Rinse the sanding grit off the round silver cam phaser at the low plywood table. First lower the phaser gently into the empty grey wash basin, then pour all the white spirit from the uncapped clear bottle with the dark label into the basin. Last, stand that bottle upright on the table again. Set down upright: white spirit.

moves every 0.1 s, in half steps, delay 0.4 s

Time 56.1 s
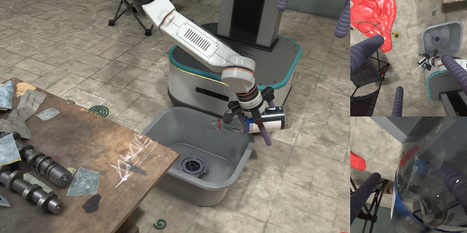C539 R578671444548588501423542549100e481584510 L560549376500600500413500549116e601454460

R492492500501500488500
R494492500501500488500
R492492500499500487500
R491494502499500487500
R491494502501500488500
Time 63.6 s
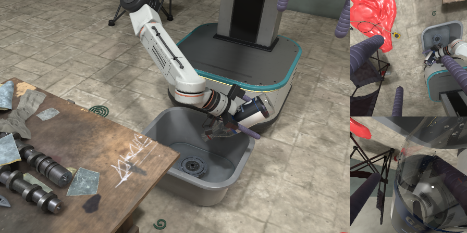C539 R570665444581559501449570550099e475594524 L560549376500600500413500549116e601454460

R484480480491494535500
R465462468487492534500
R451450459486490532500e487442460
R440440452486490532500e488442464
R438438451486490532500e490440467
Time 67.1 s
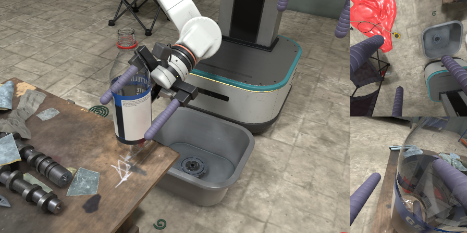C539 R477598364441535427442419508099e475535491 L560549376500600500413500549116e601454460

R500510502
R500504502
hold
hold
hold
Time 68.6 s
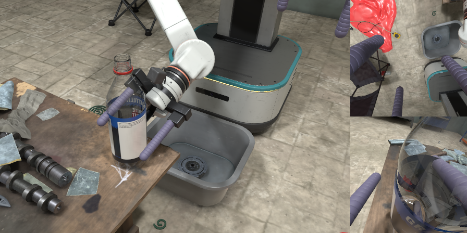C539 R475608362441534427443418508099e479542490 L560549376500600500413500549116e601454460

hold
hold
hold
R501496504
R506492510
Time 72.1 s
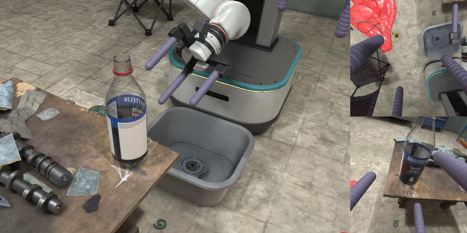C539 R497596390441534426442419508116e466534495 L560549376500600500413500549116e601454460

hold
hold
hold
hold
hold
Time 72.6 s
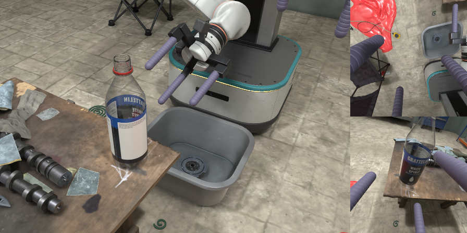C539 R497596390441534426442419508116e466534495 L560549376500600500413500549116e601454460

hold
hold
hold
hold
hold
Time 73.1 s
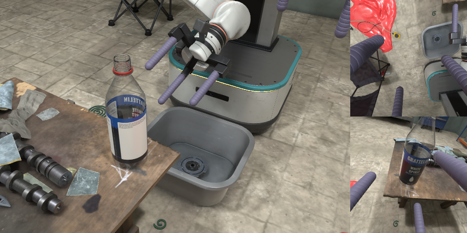C539 R497596390441534426442419508116e466534495 L560549376500600500413500549116e601454460

hold
hold
hold
hold
hold
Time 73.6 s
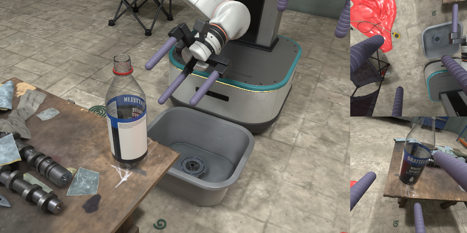C539 R497596390441534426442419508116e466534495 L560549376500600500413500549116e601454460

done
